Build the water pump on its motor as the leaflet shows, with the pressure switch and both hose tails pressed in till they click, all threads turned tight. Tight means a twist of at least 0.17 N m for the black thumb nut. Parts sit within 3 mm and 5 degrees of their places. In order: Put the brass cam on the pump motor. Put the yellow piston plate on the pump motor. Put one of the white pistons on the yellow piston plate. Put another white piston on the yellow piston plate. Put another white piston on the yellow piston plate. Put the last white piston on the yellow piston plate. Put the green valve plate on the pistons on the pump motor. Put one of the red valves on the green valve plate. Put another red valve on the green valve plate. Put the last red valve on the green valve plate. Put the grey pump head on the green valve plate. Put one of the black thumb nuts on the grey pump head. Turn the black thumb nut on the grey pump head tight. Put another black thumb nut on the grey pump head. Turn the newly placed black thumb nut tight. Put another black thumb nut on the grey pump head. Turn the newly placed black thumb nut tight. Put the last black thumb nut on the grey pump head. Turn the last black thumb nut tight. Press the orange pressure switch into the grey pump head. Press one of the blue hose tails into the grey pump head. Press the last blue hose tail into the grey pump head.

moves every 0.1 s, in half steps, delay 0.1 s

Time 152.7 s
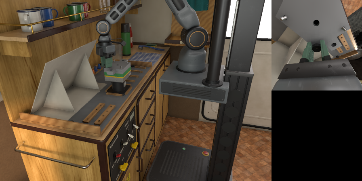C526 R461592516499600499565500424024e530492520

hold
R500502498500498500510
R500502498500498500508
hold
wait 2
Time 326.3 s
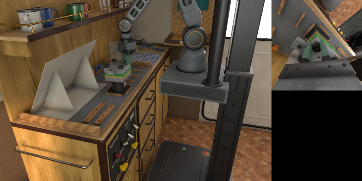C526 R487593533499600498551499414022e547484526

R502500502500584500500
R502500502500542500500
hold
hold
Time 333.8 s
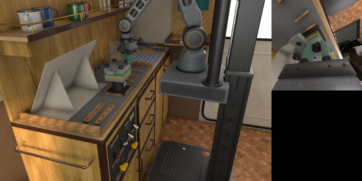C526 R487593533500600498575499434024e547484526

R500502500500532500500
R500502500500512498500
hold
hold
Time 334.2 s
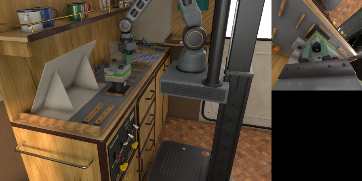C526 R487593533499600499557499418024e547484526

R500500500500538500500
R500500500500570500500
R500500500500554500500
R500500500500522500504
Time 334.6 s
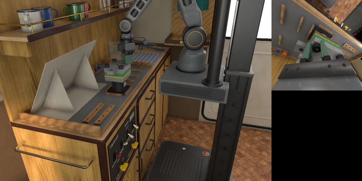C526 R487593533499600499534499406023e547484526

hold
hold
hold
hold
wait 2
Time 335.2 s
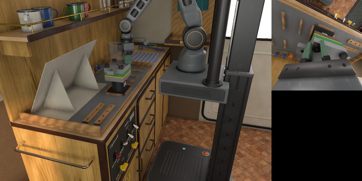C526 R487593533498600499525499403022e547484525

R500500500500524498500
R500500500500544498500
R500500500500536500500
hold
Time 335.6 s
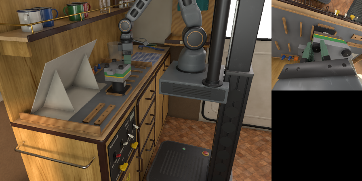C526 R487593533499600499508499400023e547484525

hold
R500500500500504500518
hold
hold
hold
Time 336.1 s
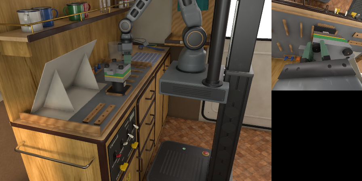C526 R487593533498600499505499400024e547484525

hold
hold
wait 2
R500498502
R500484502
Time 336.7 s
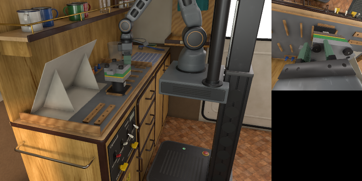C526 R487593533499600499504499400041e547484525

R498468502500498500500
R493464512502486500500
R483470527504474502500
R474480543506460504500
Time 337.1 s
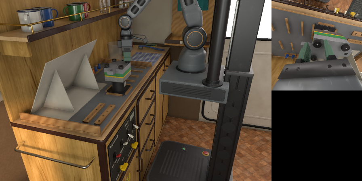C526 R487588534498600500508500400041e550483525

R467488556508448504500
R455500566510436502500
R445512571512428501500
R437526569514422501500
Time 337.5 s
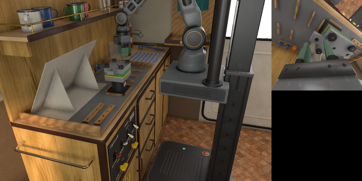C526 R479585545496600505544506410041e547484528

R433536565516422501500
R429546561516424499500
R429550559518424499500
R427552557518424499500
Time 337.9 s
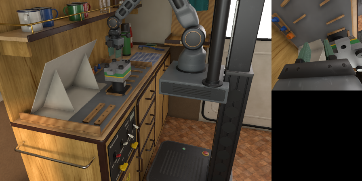C526 R465592560491599512585514449041e533491534

R424552554518424499500
R420550550520424497500
R416546548520426495500
R416540542520428495500
